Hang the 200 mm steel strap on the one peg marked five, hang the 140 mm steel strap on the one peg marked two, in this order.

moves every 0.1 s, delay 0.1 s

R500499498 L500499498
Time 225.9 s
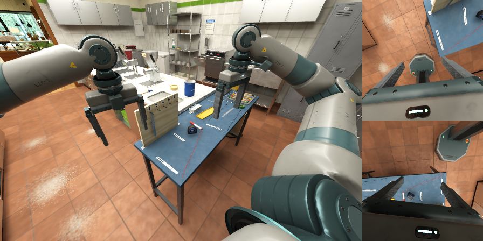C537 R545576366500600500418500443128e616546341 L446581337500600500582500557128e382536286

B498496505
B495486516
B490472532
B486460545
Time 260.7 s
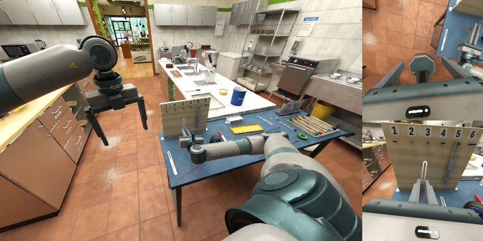C537 R501635407481525595598510517015e598603345 L446581337500600500582500557128e382536286

R488479495525496502500
R489479496524496502500
R489480497524496501500e491513498
R490482498524497501500
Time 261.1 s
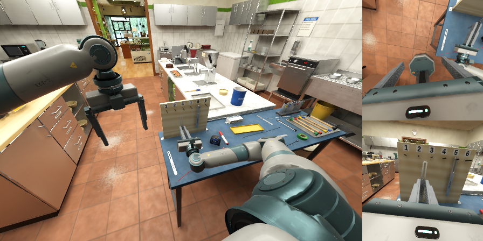C537 R497629406476498597597506524015e596609343 L446581337500600500582500557128e382536286

R490484500521497501500
R489486502516498501500
R489488508510499501500
R488489515
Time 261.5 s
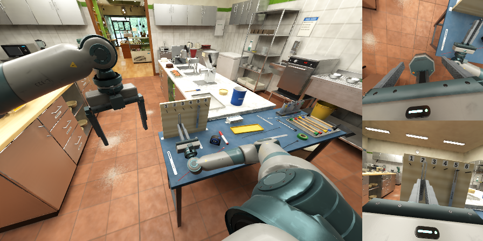C537 R494624407473477594596501527015e593612342 L446581337500600500582500557128e382536286

R489492519
R490495521
R494497516
hold
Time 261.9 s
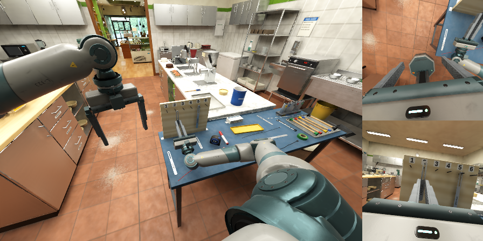C537 R491622414474474593596500527015e589613344 L446581337500600500582500557128e382536286

hold
hold
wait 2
R499499500
R498499502
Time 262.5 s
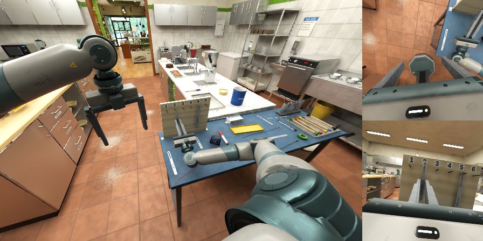C537 R490622415473474593596500528015e589613345 L446581337500600500582500557128e382536286

R496500505
R496501508
R495501511
R495502513
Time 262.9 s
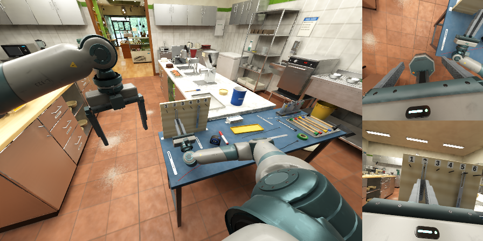C537 R490622417474474593596500527015e588613345 L446581337500600500582500557128e382536286

R495502513
R496503512
R497505508
R498506504
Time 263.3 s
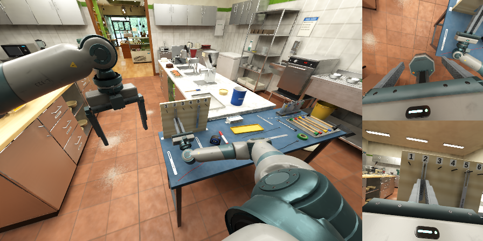C537 R488623422474474593596500527015e586614346 L446581337500600500582500557128e382536286

R499505501
hold
hold
hold
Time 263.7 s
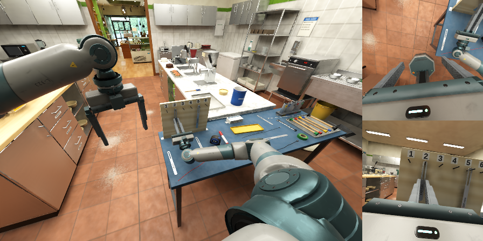C537 R488625423474474593596501528015e585615346 L446581337500600500582500557128e382536286

R500500498500500499525
hold
hold
hold
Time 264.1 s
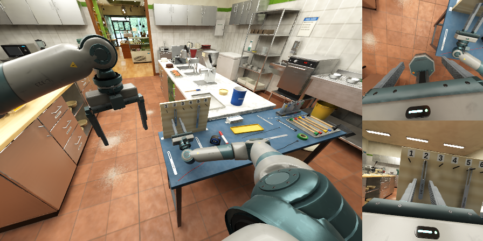C537 R488625423473474593596500528040e585615346 L446581337500600500582500557128e382536286

R501499493
R504499485e504498499
R507498474e508497497
R511495465
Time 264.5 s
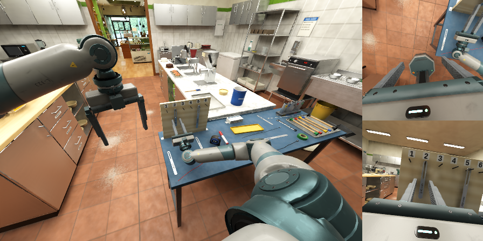C537 R489626421473474593596500528040e585615345 L446581337500600500582500557128e382536286

R512491459
R513488457
R513485456
R513483457
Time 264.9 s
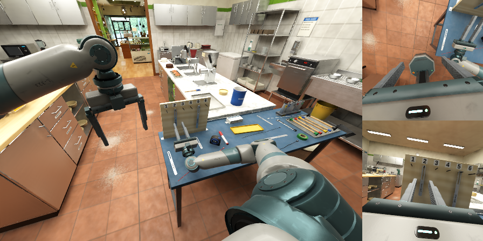C537 R492623408473474593596500528040e590614343 L446581337500600500582500557128e382536286

R512484462
R509486469
R506490478
hold
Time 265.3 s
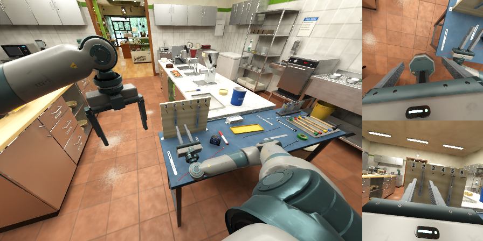C537 R496619397473474593596500528040e595613340 L446581337500600500582500557128e382536286

hold
hold
hold
hold
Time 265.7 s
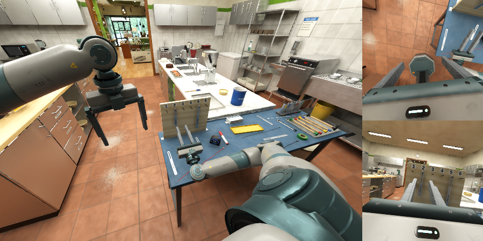C537 R496618395473474593596500528040e595613340 L446581337500600500582500557128e382536286

hold
hold
hold
hold
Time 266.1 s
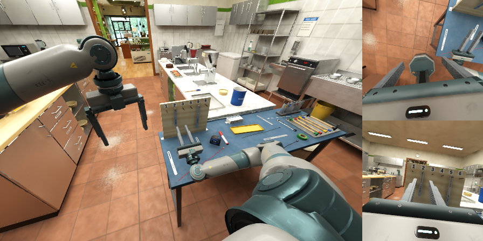C537 R496618395473474593596500528040e595613340 L446581337500600500582500557128e382536286

hold
hold
hold
hold
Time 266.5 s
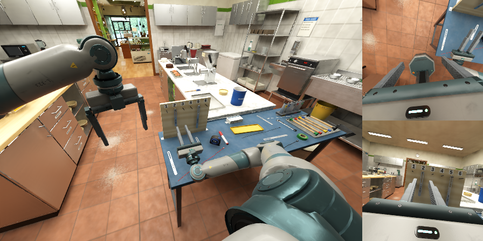C537 R496618395473474593596500528040e595613340 L446581337500600500582500557128e382536286

done
